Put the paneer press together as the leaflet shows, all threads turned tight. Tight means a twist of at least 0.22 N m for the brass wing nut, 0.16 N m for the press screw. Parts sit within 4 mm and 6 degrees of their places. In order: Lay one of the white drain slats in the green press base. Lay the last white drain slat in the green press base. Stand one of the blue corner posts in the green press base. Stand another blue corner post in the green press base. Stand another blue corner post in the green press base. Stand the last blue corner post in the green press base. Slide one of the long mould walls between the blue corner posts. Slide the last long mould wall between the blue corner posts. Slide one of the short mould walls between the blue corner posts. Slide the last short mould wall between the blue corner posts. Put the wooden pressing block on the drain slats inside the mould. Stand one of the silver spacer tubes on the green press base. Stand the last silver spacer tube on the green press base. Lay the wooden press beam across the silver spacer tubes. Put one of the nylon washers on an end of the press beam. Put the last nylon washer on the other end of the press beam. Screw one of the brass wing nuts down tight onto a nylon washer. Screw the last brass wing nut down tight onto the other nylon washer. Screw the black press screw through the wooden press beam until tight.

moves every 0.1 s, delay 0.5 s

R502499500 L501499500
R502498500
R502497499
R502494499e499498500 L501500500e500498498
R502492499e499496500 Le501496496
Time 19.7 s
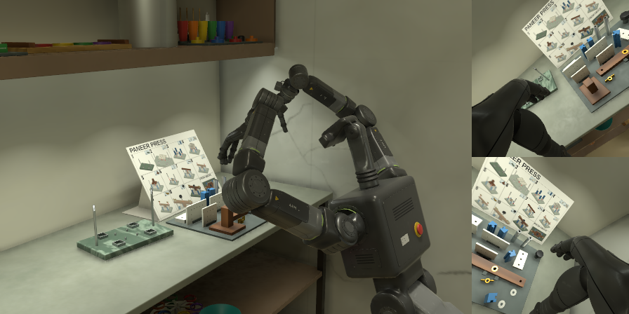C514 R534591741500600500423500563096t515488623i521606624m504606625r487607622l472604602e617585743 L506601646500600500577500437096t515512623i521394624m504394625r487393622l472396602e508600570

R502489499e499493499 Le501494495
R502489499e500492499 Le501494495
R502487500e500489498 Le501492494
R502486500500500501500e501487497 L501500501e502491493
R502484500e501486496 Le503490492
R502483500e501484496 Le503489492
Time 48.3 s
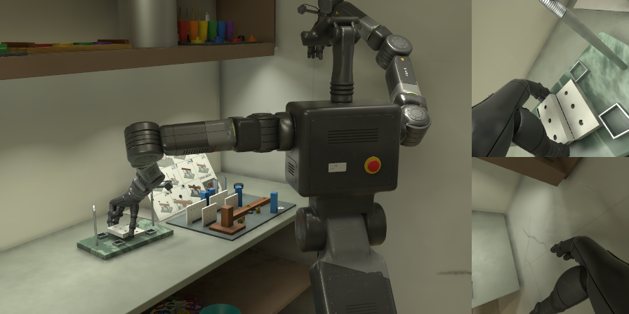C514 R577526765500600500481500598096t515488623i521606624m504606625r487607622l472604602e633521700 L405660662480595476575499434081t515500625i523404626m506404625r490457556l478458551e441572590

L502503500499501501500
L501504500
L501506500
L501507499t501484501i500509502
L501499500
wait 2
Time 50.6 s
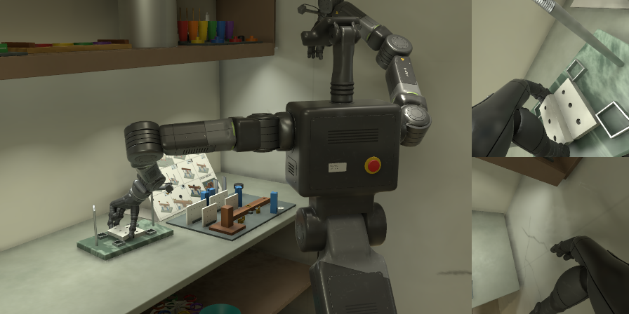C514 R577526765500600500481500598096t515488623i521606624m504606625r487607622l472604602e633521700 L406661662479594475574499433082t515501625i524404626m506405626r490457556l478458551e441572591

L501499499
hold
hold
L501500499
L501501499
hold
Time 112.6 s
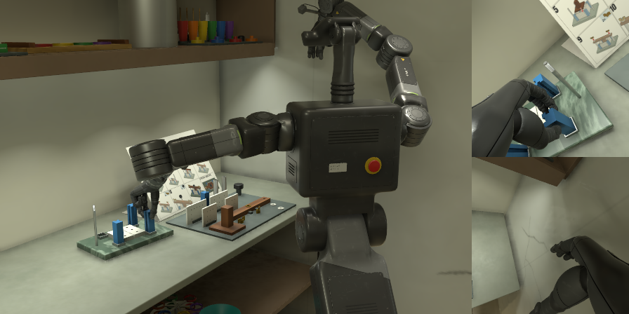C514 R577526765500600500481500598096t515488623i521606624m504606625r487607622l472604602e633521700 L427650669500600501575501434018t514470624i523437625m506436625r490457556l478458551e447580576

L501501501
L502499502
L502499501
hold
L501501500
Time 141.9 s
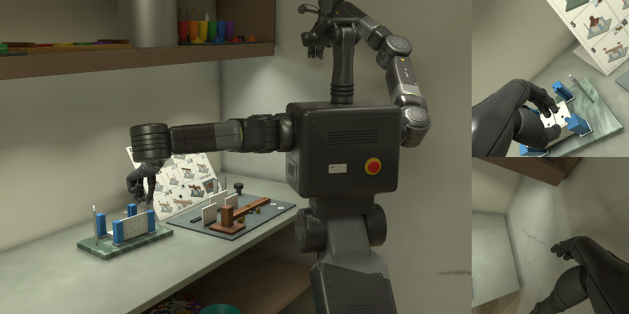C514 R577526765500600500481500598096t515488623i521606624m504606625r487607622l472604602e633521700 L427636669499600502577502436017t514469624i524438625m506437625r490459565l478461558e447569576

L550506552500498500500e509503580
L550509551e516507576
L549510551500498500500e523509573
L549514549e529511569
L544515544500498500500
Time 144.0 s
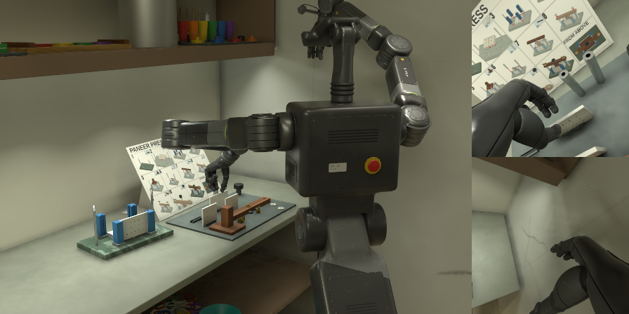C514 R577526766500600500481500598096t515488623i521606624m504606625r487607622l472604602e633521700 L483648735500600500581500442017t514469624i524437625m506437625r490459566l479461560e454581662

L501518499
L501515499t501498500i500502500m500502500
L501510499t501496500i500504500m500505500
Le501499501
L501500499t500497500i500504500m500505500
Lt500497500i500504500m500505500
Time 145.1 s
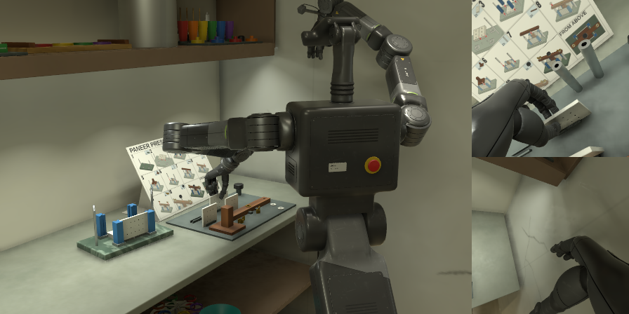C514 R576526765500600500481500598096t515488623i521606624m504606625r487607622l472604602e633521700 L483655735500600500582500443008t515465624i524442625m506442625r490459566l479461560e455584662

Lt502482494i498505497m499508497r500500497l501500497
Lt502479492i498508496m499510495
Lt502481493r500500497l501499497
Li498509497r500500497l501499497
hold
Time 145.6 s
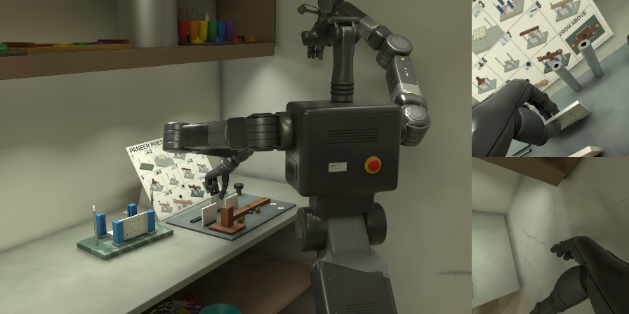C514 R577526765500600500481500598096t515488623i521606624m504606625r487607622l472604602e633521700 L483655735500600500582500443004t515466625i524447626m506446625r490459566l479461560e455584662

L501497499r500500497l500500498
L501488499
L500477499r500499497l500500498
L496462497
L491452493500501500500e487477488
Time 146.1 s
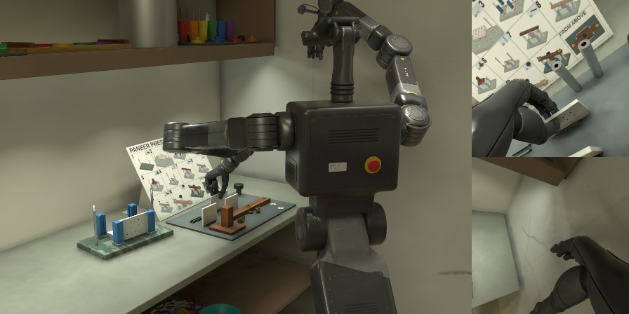C514 R577526765500600500481500598096t515488623i521606624m504606625r487607622l472604602e633521700 L483656735500600500582500443001t515462624i524446625m506447625r490459561l479460555e455584662

L480444486r500499498l500499499e480473477
L470443478e476474467
L458449471500501500500e472481453
L452458466500502500500e473484446
L446467463499503500500r499499499l500499499
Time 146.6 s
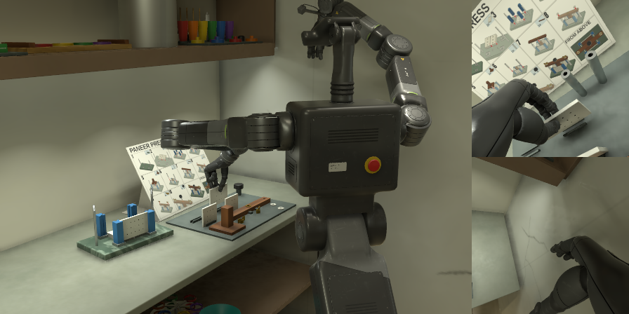C514 R577526766500600500481500598096t515488623i521606624m504606625r487607622l472604602e633521700 L482646734500600500582500443001t515462624i524446625m506447625r490459558l479460552e453581661

L444475461
L441480461500502500500
L441487460500502500500
L440491459500503500500
L441496459
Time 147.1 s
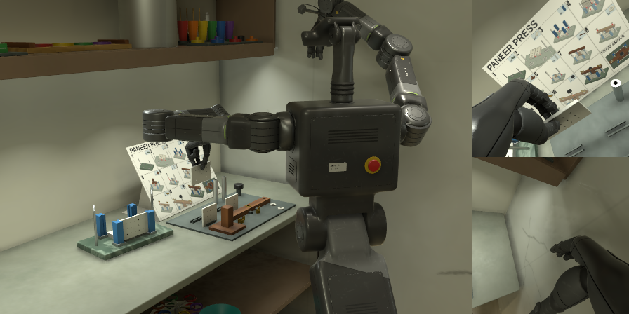C514 R576526765500600500481500598096t515488623i521606624m504606625r487607622l472604602e633521700 L464622721500600501580501441001t515462624i524446625m506447625r490458556l478459551e443570642

L440501459500502500500
L440506459500502500500
L441511460500503501500
L443516461e508503463
L451522466500502501500e506503474
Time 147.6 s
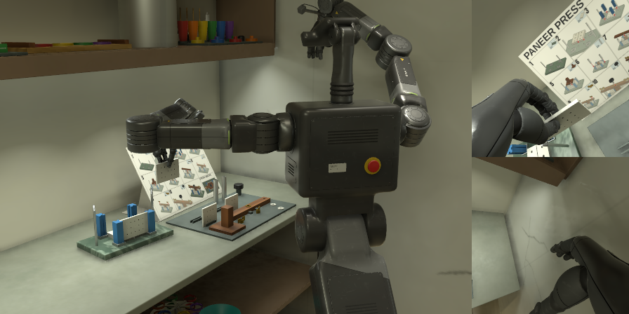C514 R576526765500600500481500598096t515488623i521606624m504606625r487607622l472604602e633521700 L436615701500600500578500437001t515462624i524446625m506447625r490457556l478458550e437570611

L461525473e505503482
L475524483500501500500e502500491
L487521491500501500500e501500496
L496512497e500501499
hold
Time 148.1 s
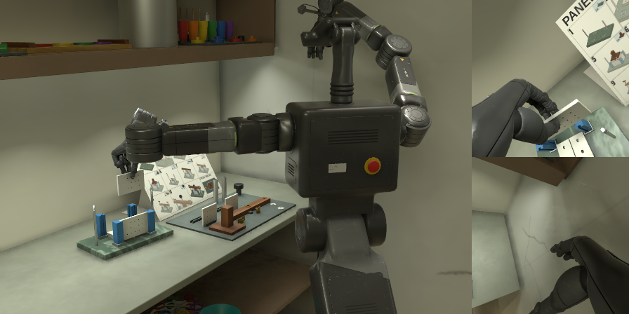C514 R577526765500600500481500598096t515488623i521606624m504606625r487607622l472604602e633521700 L408620680500600500575500434001t515462624i524446625m506447625r490457556l478458550e442571588

hold
hold
hold
hold
hold
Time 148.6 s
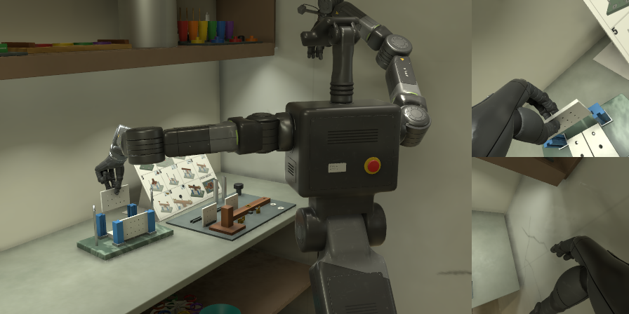C514 R577526765500600500481500598096t515488623i521606624m504606625r487607622l472604602e633521700 L399631673500600500574500433001t515462624i524446625m506447625r490457556l478458550e443572583

L502499501
hold
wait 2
L501500500501501500500
L500501500501502501500
L500501499501502501500
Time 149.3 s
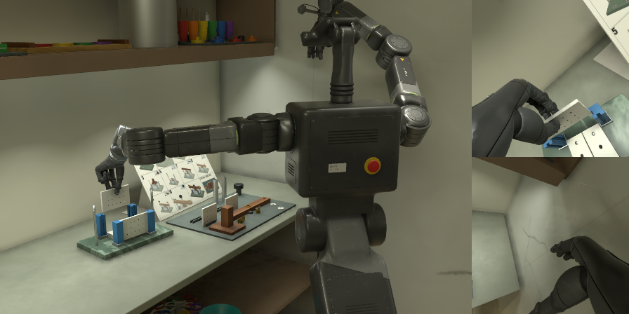C514 R576526765500600500481500598096t515488623i521606624m504606625r487607622l472604602e633521700 L399630673500600500574500433001t515462624i524446625m506447625r490457556l478458550e443572583

hold
hold
hold
hold
hold
L501500499
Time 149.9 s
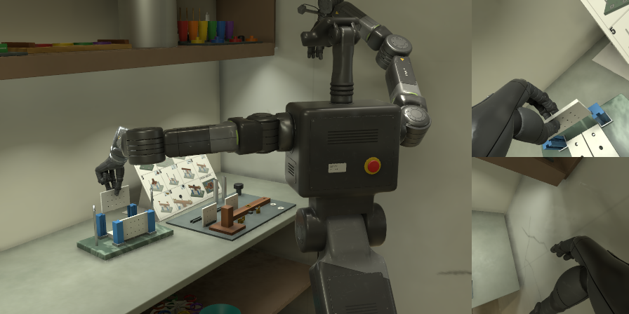C514 R576526765500600500481500598096t515488623i521606624m504606625r487607622l472604602e633521700 L399631673499600501573501431001t515462624i524446625m506447625r490457556l478458550e443572583

L501502499
L501504500
L501505500
L501505500
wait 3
L502507500t501482493m499510495
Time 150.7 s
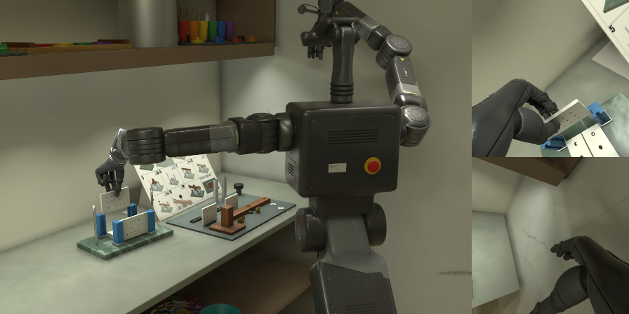C514 R577526765500600500481500598096t515488623i521606624m504606625r487607622l472604602e633521700 L399633673499600501573501431001t515462624i524446625m506447625r490457556l478458550e444572583

L502516500
L501523500
L501523500
L501523499
L501521499
L501516500
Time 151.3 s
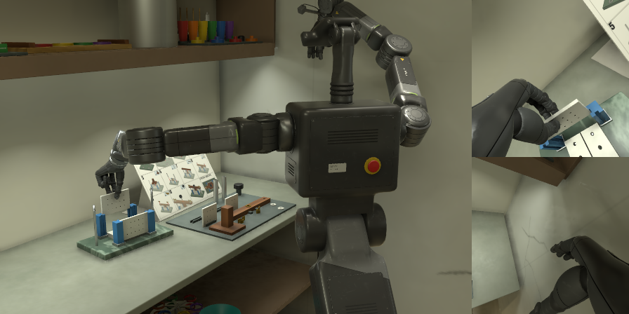C514 R577526765500600500481500598096t515488623i521606624m504606625r487607622l472604602e633521700 L399635673499600501573501431001t515462624i524446625m506447625r490457556l478458550e443572583

L501510500501500500500
L501505500
L501501499
hold
hold
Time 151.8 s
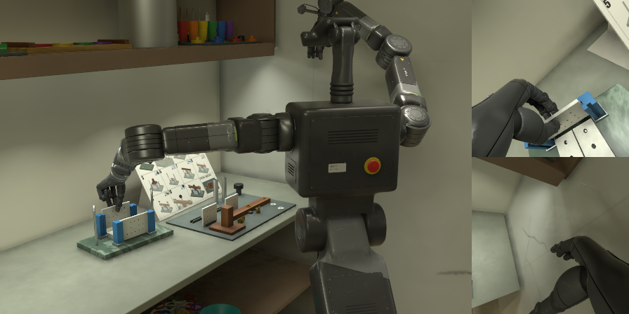C514 R576526765500600500481500598096t515488623i521606624m504606625r487607622l472604602e633521700 L399647673500600501573501431001t515463624i524447625m506447625r490457556l478458550e442572586

hold
L501499500t500491497i499504498m500505497
Lt500501500i500501500m500501500
Li500499500m500499500
Lt500501500i500498500m500498500
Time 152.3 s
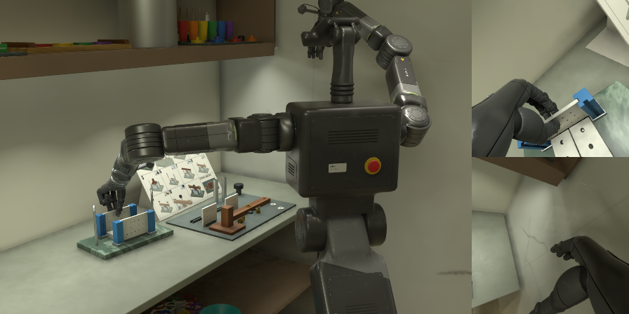C514 R577526765500600500481500598096t515488623i521606624m504606625r487607622l472604602e633521700 L399649673500600502573502431001t515463624i524447625m506447625r490457556l478458550e442572587

Lt500501500i500497500m500497500
L501498500t500502500i500497500m500497500
L501498500t500504500i500494500m500494500r500501504l500501503
L501497500t500503500
L501490500t500501500r500502507l501502506
L502479500t500501500i500498500m500497500l501501503
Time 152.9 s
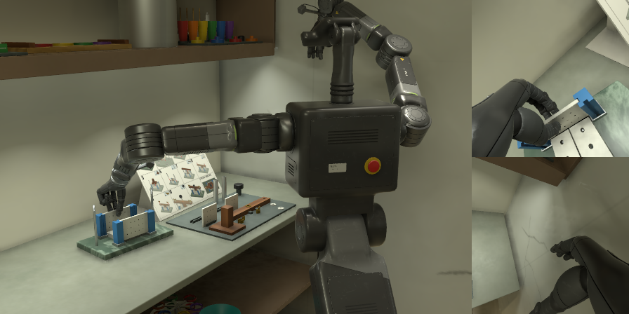C514 R576526765500600500481500598096t515488623i521606624m504606625r487607622l472604602e633521700 L399650673500600502573502431005t515465624i524445625m507445625r490457556l478458550e442572587

L506466502r500500503
L512456505r500500502l500500502e502501490
L528455513500499500500r500500502e501503496
L544460520499498500500e498503505
L557472528499498500500r500500502l501500502
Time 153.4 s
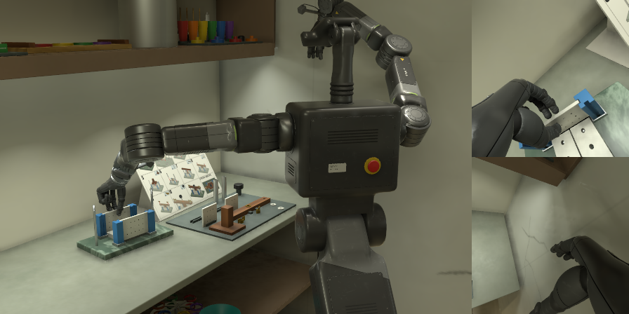C514 R576526765500600500481500598096t515488623i521606624m504606625r487607622l472604602e633521700 L399648673500600502573502431015t515468624i524438625m507439625r490459562l478460555e442571587

L562483530499498500500
L564494531499497500500
L566500531500497499500
L565505531500497499500
L566508531
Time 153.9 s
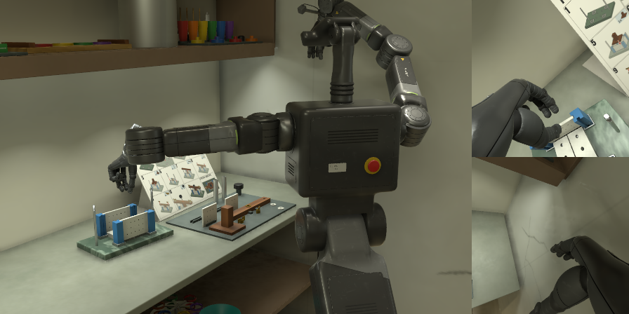C514 R577526765500600500481500598096t515488623i521606624m504606625r487607622l472604602e633521700 L411629680499600501574501433017t515469624i524438625m507437625r490459565l478461558e443572584

L565511531499498500500
L564514530499497500500e504501567
L564516530500497500500e511500571
L563517530500497500500
L561520528500497500500
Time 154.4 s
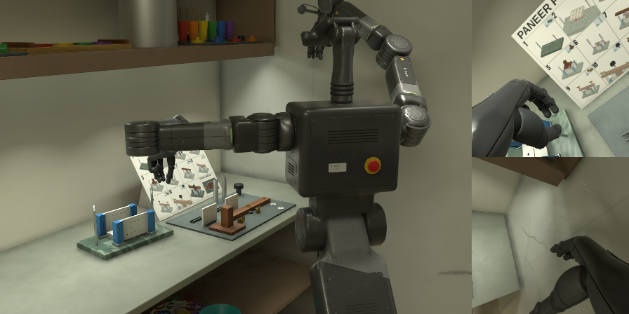C514 R576526765500600500481500598096t515488623i521606624m504606625r487607622l472604602e633521700 L441628696500600501577501436017t515469624i524438625m507437625r490459566l479461559e438571601

L561522527
L555522524500498500500e531514557
L547521521e530511547
L533518515500499500500
L522515509500499500500
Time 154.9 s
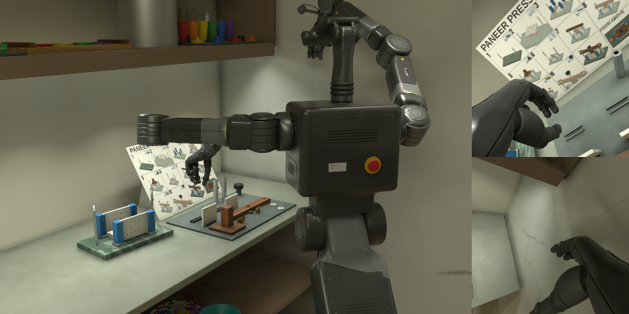C514 R577526766500600500481500598096t515488623i521606624m504606625r487607622l472604602e633521700 L471635713500600500580500440017t515469624i524438625m507437625r490459566l479461559e440572634

L511509503
hold
hold
hold
hold
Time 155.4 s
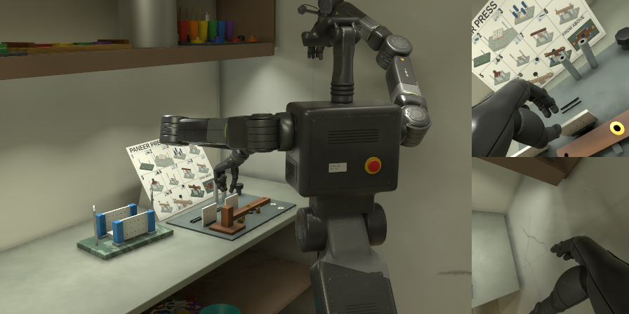C514 R577526766500600500481500598096t515488623i521606624m504606625r487607622l472604602e633521700 L492646725499600500581500442017t515469624i524438625m507437625r490459566l479461559e453578661

hold
hold
L500499499
hold
hold
hold
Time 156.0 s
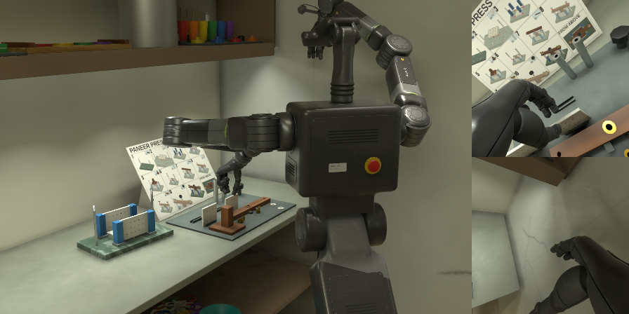C514 R577526765500600500481500598096t515488623i521606624m504606625r487607622l472604602e633521700 L494648725500600500582500442017t515469624i524438625m507437625r490459566l479461559e455580664

L501506499
L501513499
L501518499
L501515499t500497500i500502500m500502500
L501510499t500495500i500505500m500504500
Lm500504500
L501500499t500496500i500505500m500505500
Lt500496500i500505500m500505500
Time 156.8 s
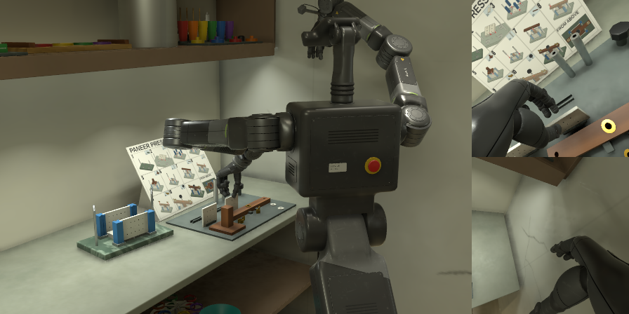C514 R577526765500600500481500598096t515488623i521606624m504606625r487607622l472604602e633521700 L494652725500600500582500442017t515469624i524438625m507437625r490459566l479461559e455581664

Lt500496500i499505500m500505500
Lt499500500i499501500m500505500
L500499499t500496498i499502499m499501499
Lt501487496i499505498m499504498r500500498l500500498
Lt502480493i498509497m499506496r500500497
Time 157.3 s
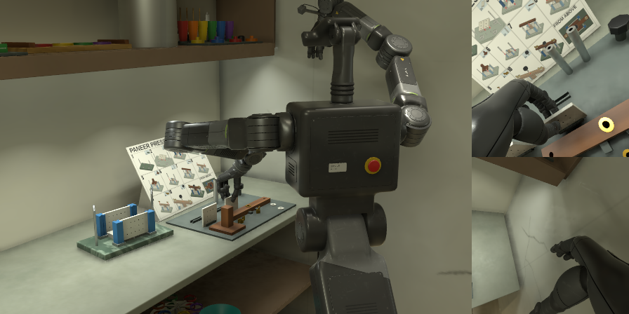C514 R577526765500600500481500598096t515488623i521606624m504606625r487607622l472604602e633521700 L494655725500600500582500442006t515464624i524443625m507442625r490459566l479461559e456583664

Lt502479492i498510496m499508495r500500497l501500497
Lm499509495r500500497
Li498511496r500500497l501499498
Lm500509496r500500497l500500498
Lr500500497l500500498
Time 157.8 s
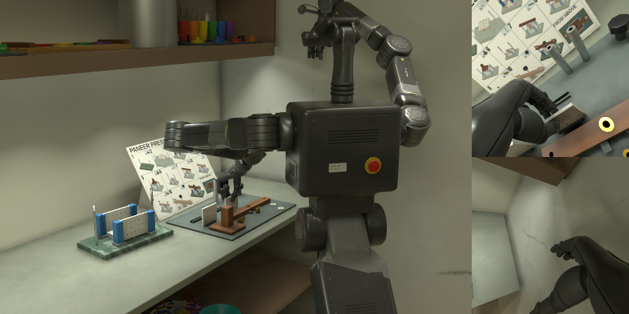C514 R577526766500600500481500598096t515488623i521606624m504606625r487607622l472604602e633521700 L494655725500600500582500442002t515462624i524445626m506445625r490459565l479461558e456583664

L501497499
L501488499r500499497l500499498
L498477498500501500500e494487496
L489464493500507500500e483478483
L477456487500514500500r500499498l500499498e471473465
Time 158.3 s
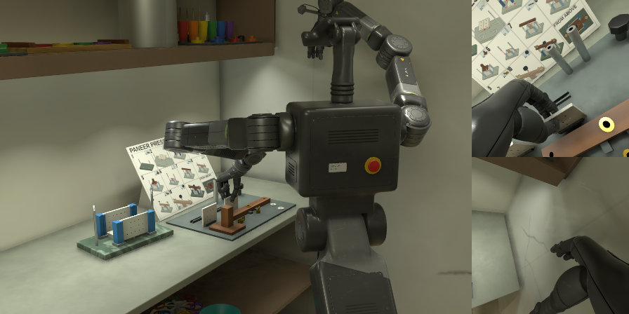C514 R577526765500600500481500598096t515488623i521606624m504606625r487607622l472604602e633521700 L494655725500600500582500442001t515461624i524446626m506445625r490460561l479460555e456583664

L464452479500522500500
L454453473500528500500
L446456469500533499500
L444460468500535499500
L446467469500534500500
